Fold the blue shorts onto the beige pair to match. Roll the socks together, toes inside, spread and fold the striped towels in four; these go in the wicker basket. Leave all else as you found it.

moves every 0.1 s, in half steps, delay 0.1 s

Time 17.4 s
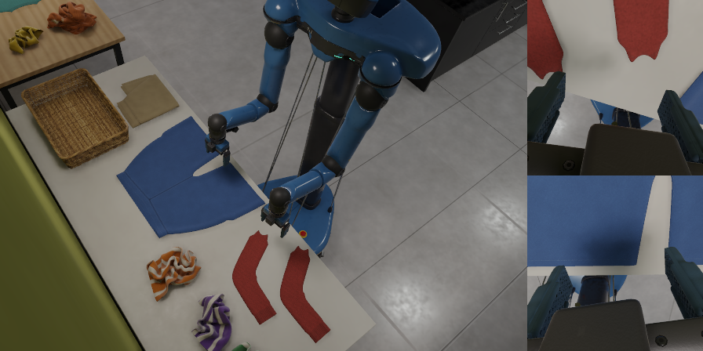C556 R470894535500600500426500567094e522861591 L532897455500600500426500567094e589858507

hold
R483486509499508504500 L495484497496502503500
R456466525494518511500 L486462489491504508500
R440454536491524516500 L478446484490504512500
R436452539493526518500 L477444484488504513500
R452464528496520513500 L478444484488504513500
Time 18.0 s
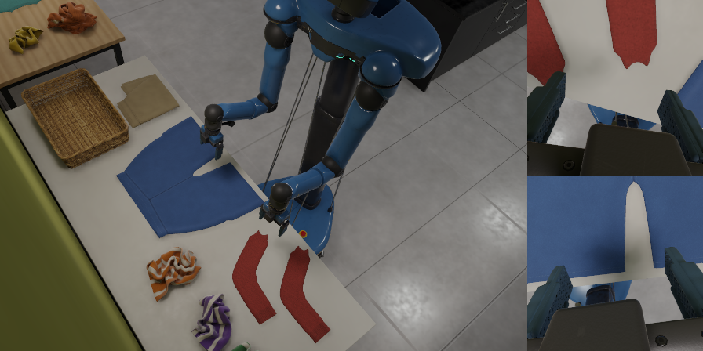C556 R460887541491600496436497577094e521860591 L528888452493600494427499569094e588857506

R480484512 L478444484488506513500
L483458487491504508500
hold
hold
hold
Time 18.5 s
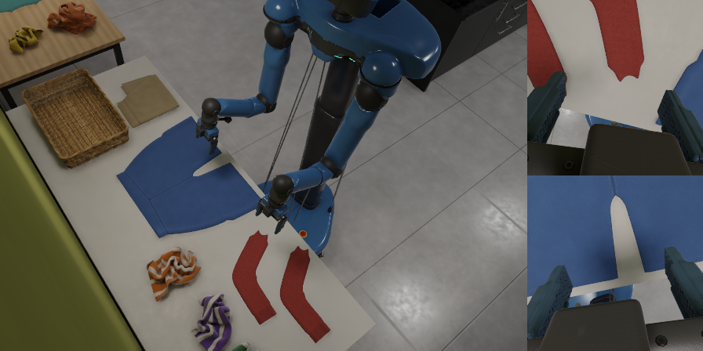C556 R456883543487599496441496581094e520860591 L524878449486598487430499571094e585857505

R496498503498502500500 L500496500498500502500
R472488512493510507500 L493482493495504505500
R445476523489520514500 L483466487493506507500
R434470527487524517500 L479458486492506510500
R434468527487524517500 L478458484490506510500
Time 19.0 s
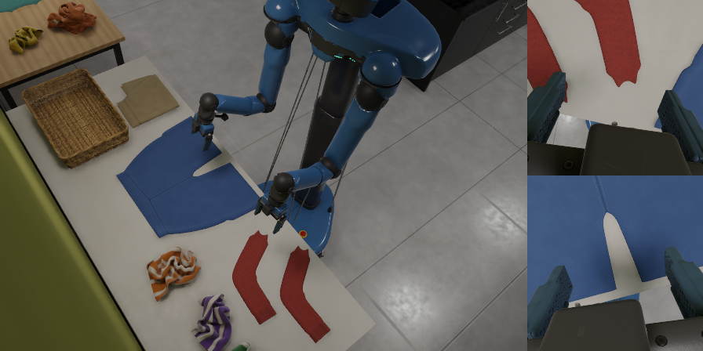C556 R448880547479597491450497586094e519860591 L522873447481597484432499573094e585856504

R434468527487524519500 L478458484490508510500
R434468529487524519500 L479458486492508510500
R443458533491524516500 L483458487491504508500
R452446536496524513500 L488460490491502508500
R455442539498524513500 L488460492492502510500
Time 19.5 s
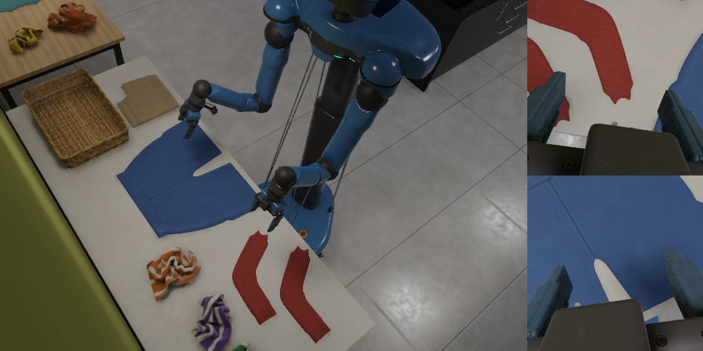C556 R431869555462592488471500596094e515860590 L517862443472593477436500577094e581855501

R455444541498526513500 L490460492494500509500
R457444539500526510500 L490460492494500509500
R457442539500524510500 L488458492492502510500
R455442539498524513500 L488458492491502508500
R459446539498524511500 L489462494493500507500
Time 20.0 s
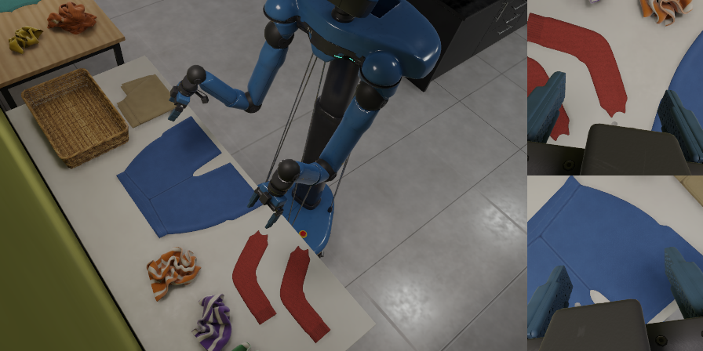C556 R418853567450587497495500600094e504858587 L513850441463588470437500578094e579853498

R476466523499514506500 L493478497497500505500
hold
hold
R502500500
hold
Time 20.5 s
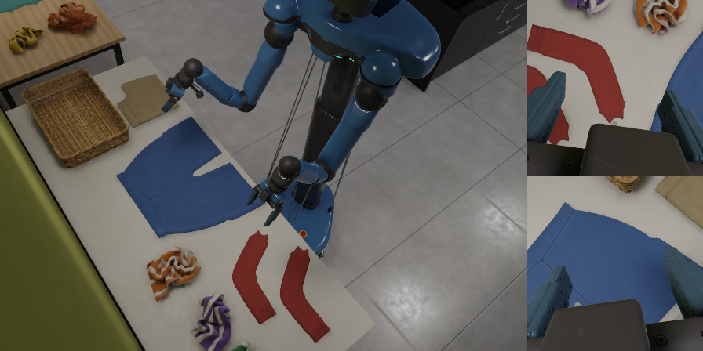C556 R414848571447585501503501600094e497856586 L512846441461586469437500578094e577852497

hold
R503518538499510494500
R507536576498520488500
R509542590495522487500
R509540588495522487500
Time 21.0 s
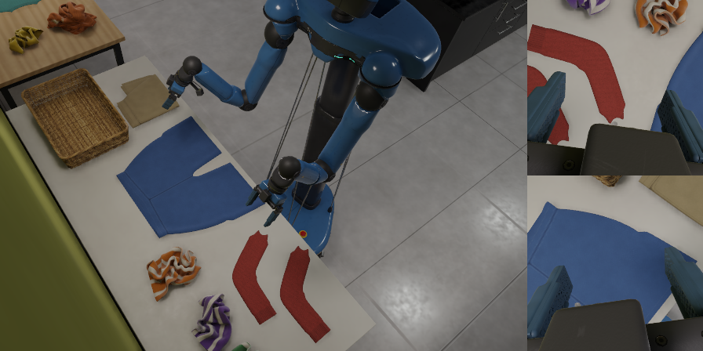C556 R415853581452588505513501599094e499857589 L512847440461586469437500578094e577852497

R511540588497522486500
R511540586497522486500
R511540586498524488500
R511540586498524488500
R511540586495522487500
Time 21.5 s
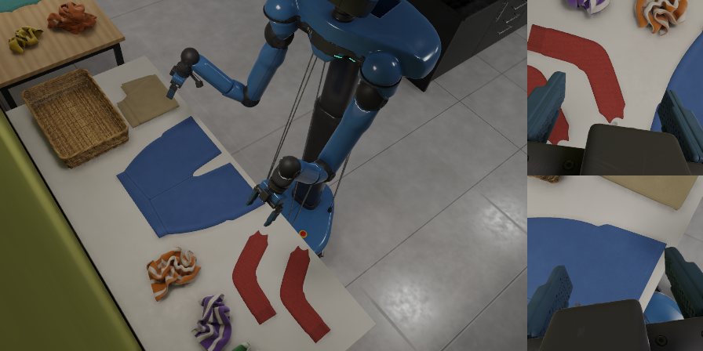C556 R418864605465593510534502594094e502858595 L512846440461586469437500578094e577852497

R509538586495522487500
R509538586497522486500
R509536580498520488500
R505522548498514492500
R503506514
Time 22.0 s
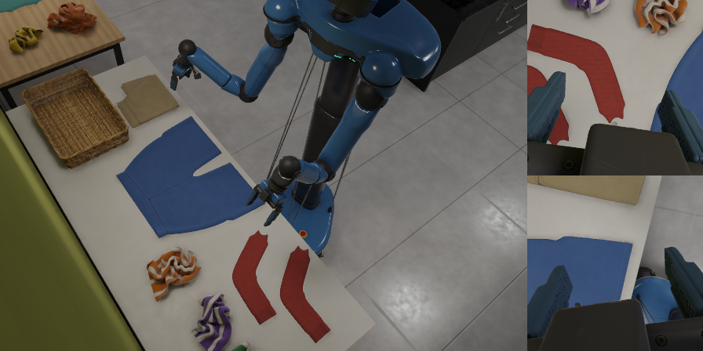C556 R420875628479597512552501585094e500857601 L512846441461586469437500578094e577852497

hold
hold
hold
hold
B500498502
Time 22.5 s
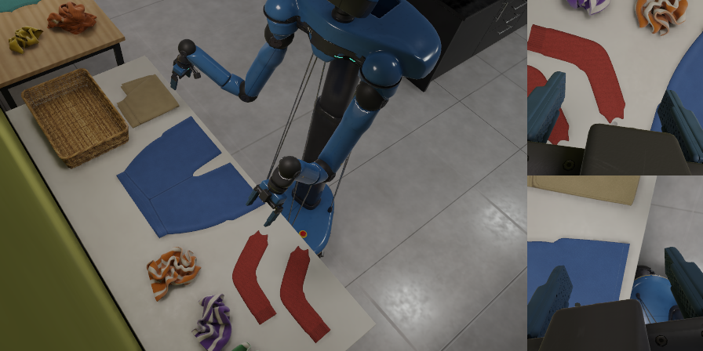C556 R421875628480597512553500585094e500857602 L512846440461586469437500578094e577852497

B500492506
B501483512
R496502503 B502473519
B502465525
B502459530
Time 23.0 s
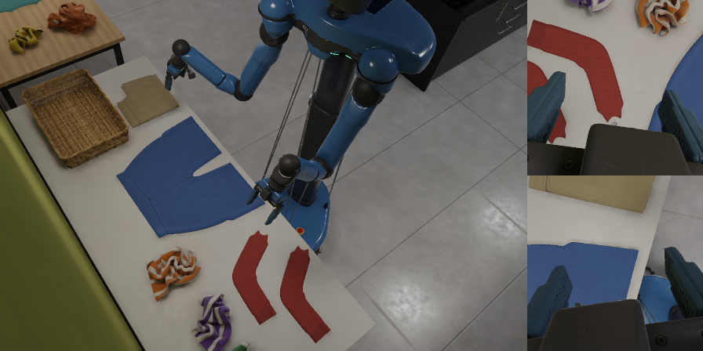C556 R412874626479597512549500587094e493857603 L512846443462586467434499575094e574852501

B503454534
B504451537
B504449539
B504448539
B504449538
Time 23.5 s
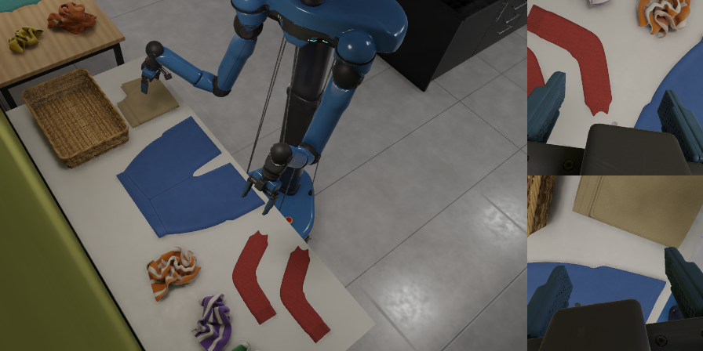C556 R384875619478597508537501593094e469857607 L509846451467586462424500565094e563852517

B504451537
B503455534
B502461529
B502468524
B501476518
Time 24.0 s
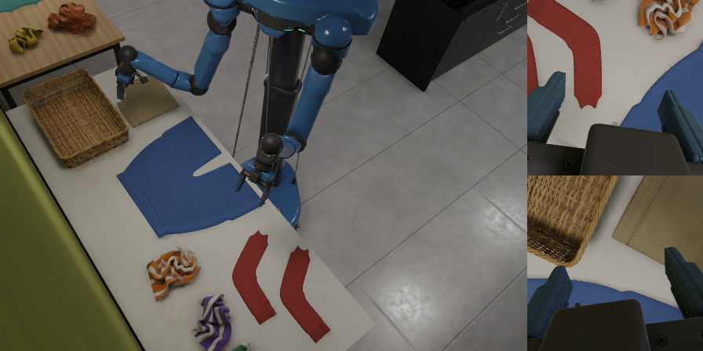C556 R359876608477597505525500597094e445857607 L504846458473586458416500555094e550852530

B501485511
B500494505
hold
hold
hold
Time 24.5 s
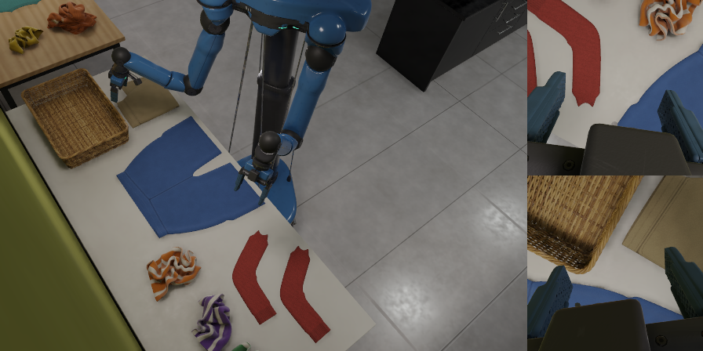C556 R354875605477597505522500598094e438857607 L504846459474586457415500552094e546852534

hold
hold
hold
hold
hold
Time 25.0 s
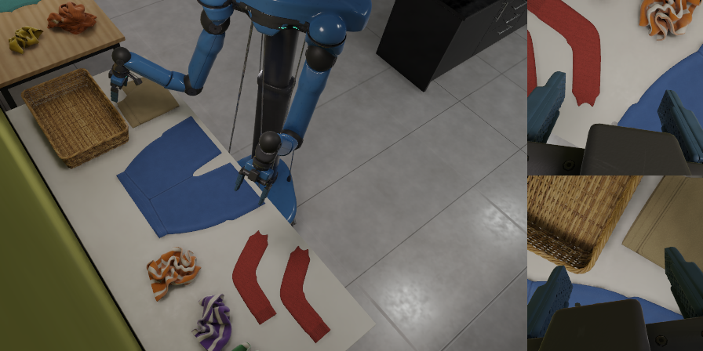C556 R354875605477597505522500598094e438857607 L504846459474586457415500552094e546852534

hold
R502502500 L502502500
R500516500e500516500 L500516500e500516500
R498534500e498534500 L498532500e500534500
R498544500e500542500 L498544500e500544502
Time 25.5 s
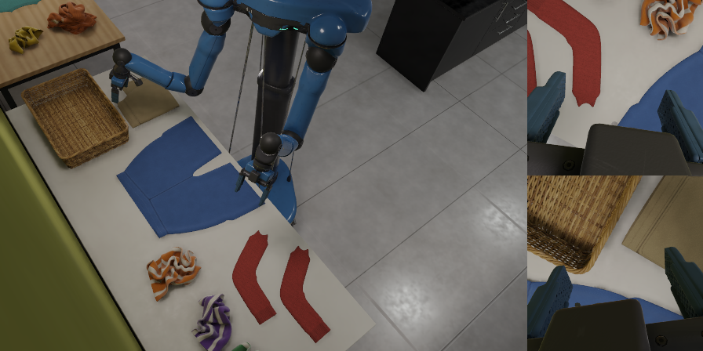C556 R355878605477597505522501598094e438858607 L504849459474586457415500552094e546854534

R500548500e504542501 L500550500e503544506
R502546500e504542501 L502548500e503542504
R502540500e500540500 L502540502e500540500
R500532500e496540501 L500530502e497538496
R500516502e494528499 L500516500e497526493
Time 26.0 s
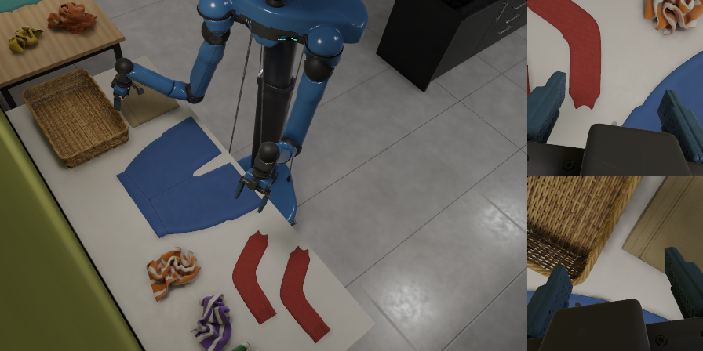C556 R354890605477597505522500598094e439870607 L504862459474586457415500552094e547865535

L500504500
R500500500
hold
hold
R511504482500496500500 L501508506502502500500
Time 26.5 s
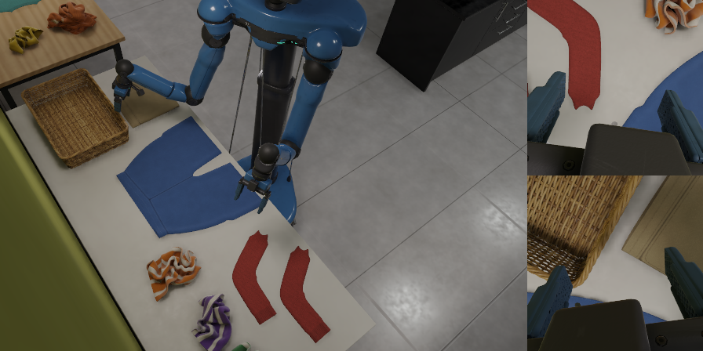C556 R354892605477597505522500598094e438873607 L504863459474586457415500552094e546869534

R521508461500492500496 L502516510504504497496
R535510438500488498500 L505526515505506495500
R544512422500486498494 L506532521507508495494
R547514415500484498500 L507534523507508495500
R547514415498482498497 L507534523507508493495
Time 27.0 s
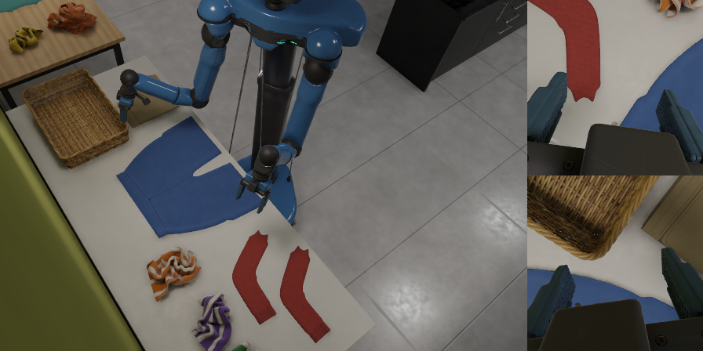C556 R363894590477597503512500599088e444875604 L505869463475589462417500556088e548870537

R549516415498482498500 L507536523507508493500
R549516415500484498497 L507534523507508495497
R547514415500484498500 L507534523507510495500
R546514414497482496500 L507534523507508495500
R548516413497482496500 L507534523507508495500
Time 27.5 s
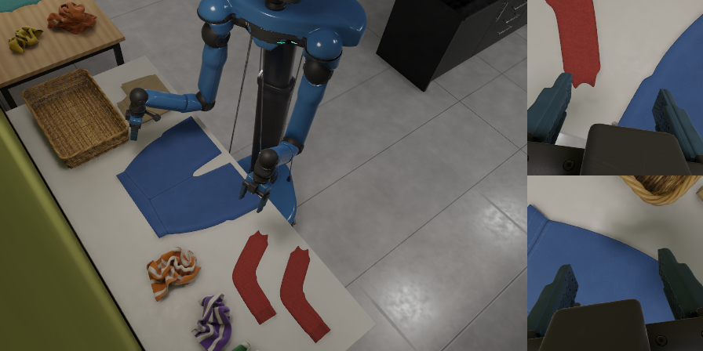C556 R376898566479598499496500600082e451876602 L507879469478593470422502563082e550872542

R549516415498484498495 L507534523507508493495
R547514415500484498500 L507534523507508493500
R547514415500482498500 L507534523507510495497
R547514415498482498500 L507534523507510495500
R547514415497484496495 L507534523507508495500
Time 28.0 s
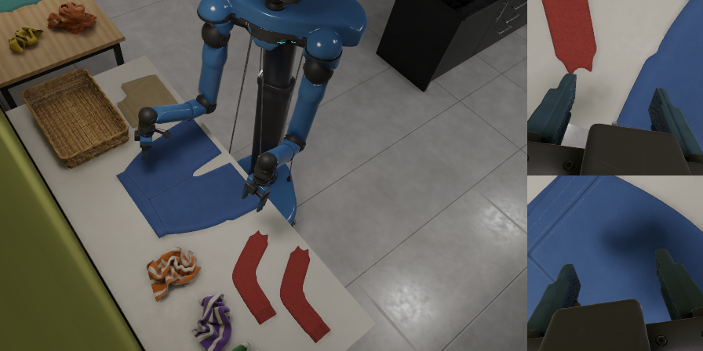C556 R389903542481598495479500598077e453876597 L509889476481596478428502570074e553874547

R548514413497484496500 L507532523507508495500
R548514413498482498500 L507534523507508495495
R547514415500482498500 L507534523507508493500
R547516415500484498494 L509534523507508493497
R544516414498484498500 L509534525507508495500
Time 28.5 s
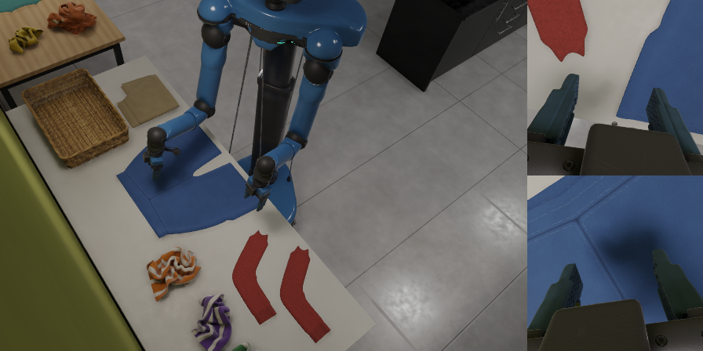C556 R402907518483598492464501593067e452874589 L510898482486598486434501575066e555875552

R542518414498484498496 L507536525507508495496
R538522415500484498500 L507540527507506493500
R532526414500486498495 L510544529507504493495
R526532413498488500500 L510548529505502495500
R522536414498488500495 L510552531505500495495
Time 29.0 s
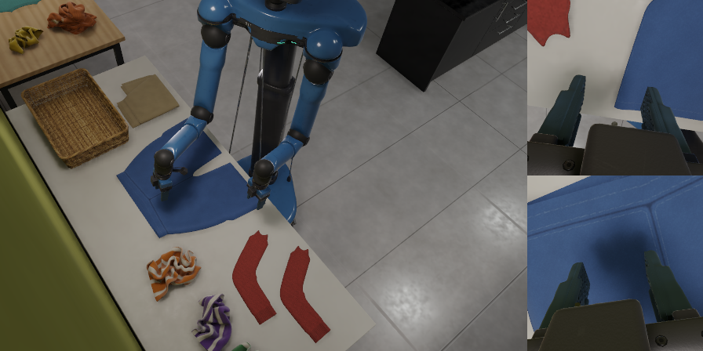C556 R413914494486598490451502587057e450870575 L513909489491599493438500579057e558876557

R518540415500488502500 L510554533505500493500
R516540413500488502495 L510554533507500493494
R514538416498490502500 L510552531505500493500
R513538420498490502497 L510550531505500493500
R512532435498492502500 L509542527505500495500
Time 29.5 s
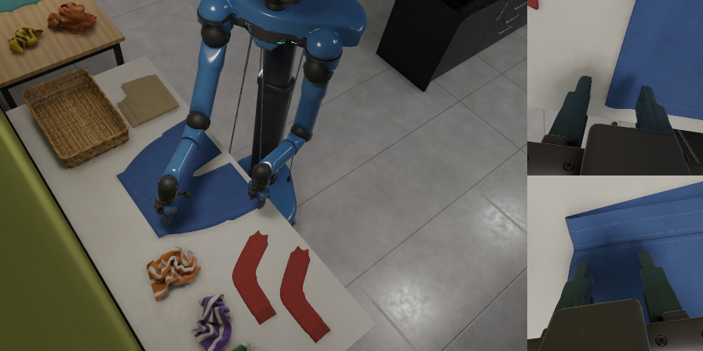C556 R418925471485598489442500581044e449859556 L516925498498600498438501579047e562877564

R508522449498494500500 L508532519504500497500
R504512471 L504518511
R500502490500498500500 L501506506500500500497
hold
hold
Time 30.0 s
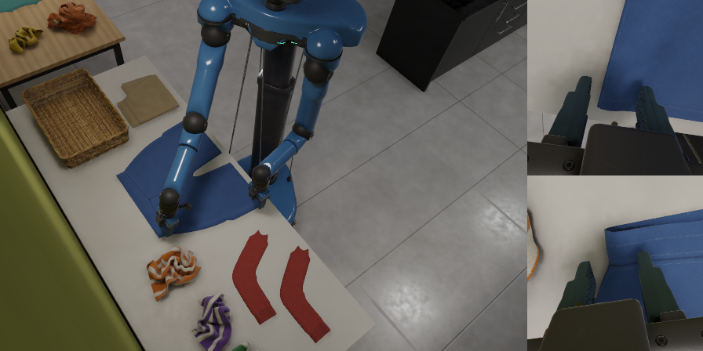C556 R420930462485598489439499579044e447845541 L517931502500600500438500579047e563877567

hold
hold
hold
R500504502 L500504500
R500510502498500500500 L500508500
R502514502498500502500 L500514500
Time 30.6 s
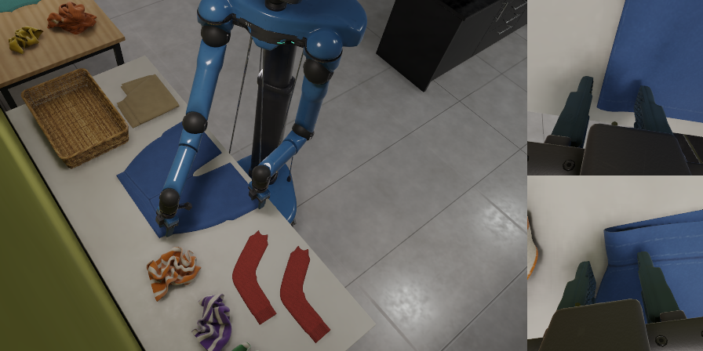C556 R420930462485598488438500579044e447845541 L517931502500600500438500579044e563877567

R505518503498500502500 L500518500
R505520503496500503500 L500520500
R505522505 L500520500
R504516501498500502500 L500516500
R502510500 L500510500
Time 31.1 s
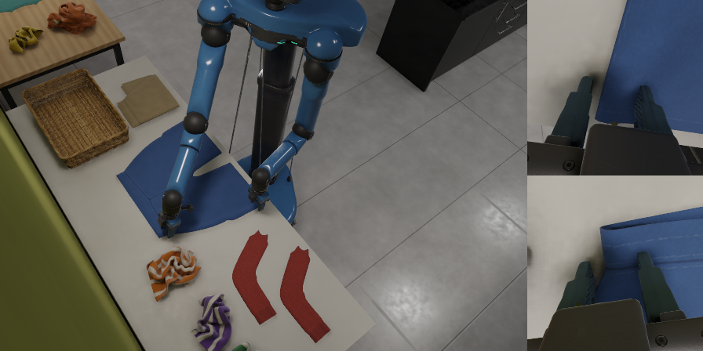C556 R421936463483598487439500579044e448846542 L517937502500600500438500579044e563877567

R502506502
L500506500
hold
hold
R500504500500500500493 L498504502500500498493
R498504502500500500485 L499504504500500498486
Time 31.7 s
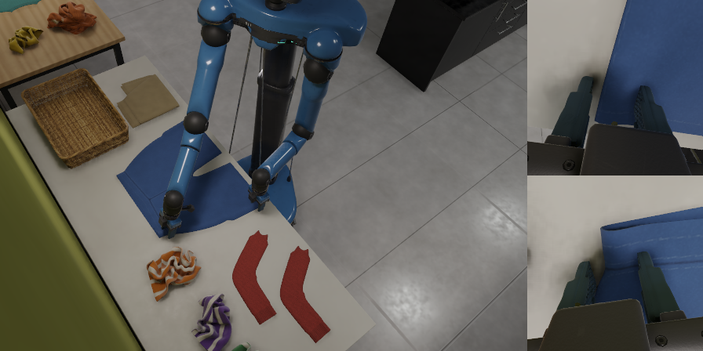C556 R421936463482597486438500579044e448845541 L517937502500600500438500579043e563877567

R497504505 L497504505
R497504505500500498478 L497504505500500500479
R497504507 L497504505
R497504505500500500490 L499504504500500500490
R496504503500500500490 L499504504500500500490
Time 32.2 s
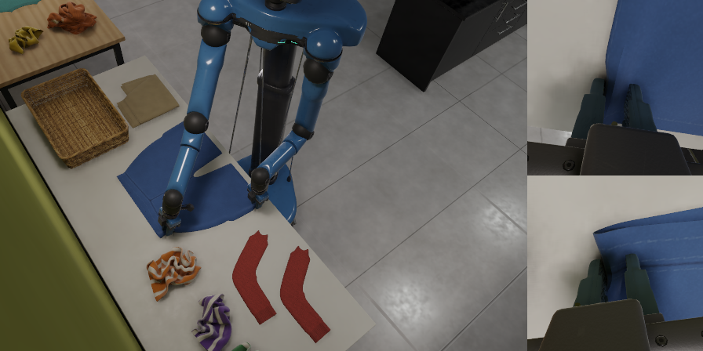C556 R420936464482597486438500579022e448847543 L516937503500600500438500579018e563877567

R497504505500500500490 L498504502500500498491
R497504505500500500490 L498504502
R497504505500500500490 L499504504500500500495
R495504505500500500490 L497504505
R497504505500500500492
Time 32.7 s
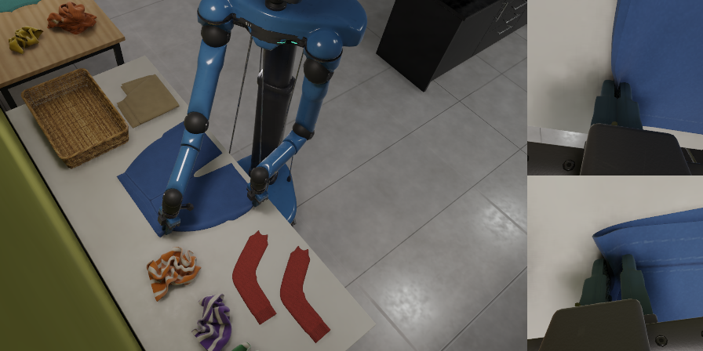C556 R419936464482597486438500579013e448848544 L515937504500600500438500579004e564877567

R497504505500502500494 L498506502
R498504502502502500494
R498504502502500498494
L500506502
R498504500500500500500
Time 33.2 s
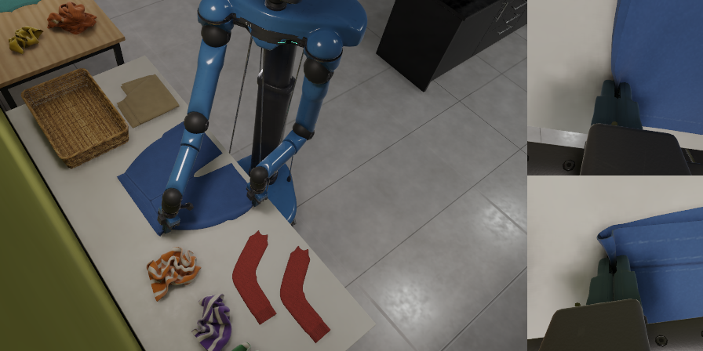C556 R419936465482597486438500579005e448849544 L515937504500600500438500579003e564877567

hold
hold
hold
R496494503500500500500 L499492504
R495482505498500502500 L496476509
R493468507496500503500 L491458514
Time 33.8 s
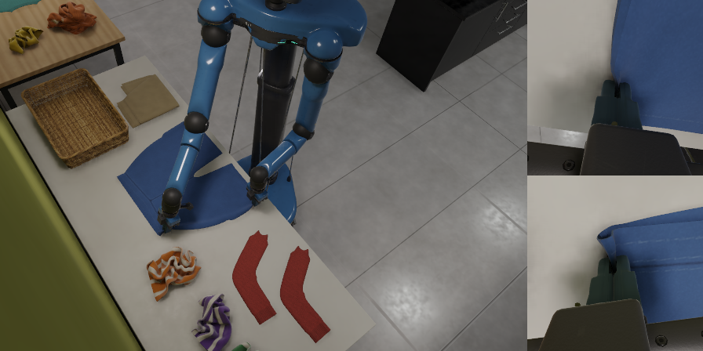C556 R419936465482597486438500579005e448850546 L515936504500600500438500579003e564877567

R494458509497500505500 L487444517
R491458514495500507500 L484440522498500502500
R489462514494500509500 L481444528
R487466517492500512500 L478450531497500505500
R487468517490500512500 L474452534495502507500
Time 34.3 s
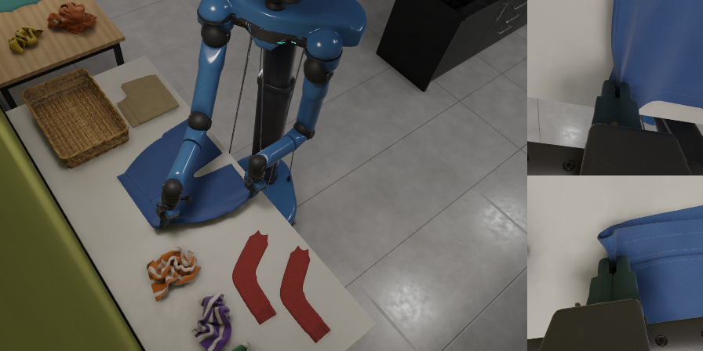C556 R417926468477596482438500579005e450859555 L511922509499600499438500579003e565877568

R485470517490500512500 L472452536495502507500
R485470517490500512500 L474454534497500505500
R489476514492500510500 L479462527497500505500
R492484510495500507500 L485474519499500504500
L492486510
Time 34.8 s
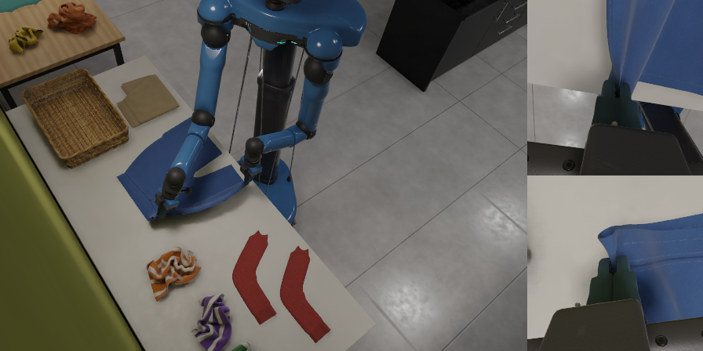C556 R413917473467591474438501579005e453866565 L504909518493600494439501579003e567877570

R500498500
hold
R500498500
hold
hold
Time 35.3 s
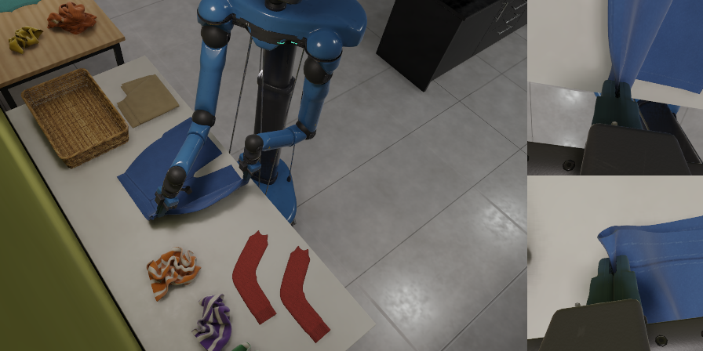C556 R413916473466590473438500579005e453866566 L503908519492600494439500579003e566877569

hold
hold
hold
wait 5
R500500498
R502500498 B499499500
